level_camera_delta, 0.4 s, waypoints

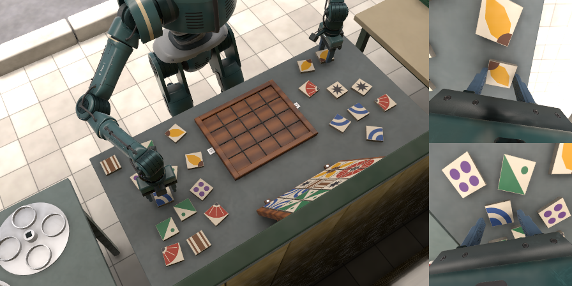R -209 1182 499, 1 100 0, 92 -1 39, 70. L 394 1199 1085, 1 100 0, -28 0 96, 55. Base. Camera 1220, -3 87 50, 100 3 0

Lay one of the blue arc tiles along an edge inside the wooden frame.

R500518501 L500500500500500500492 B500500500
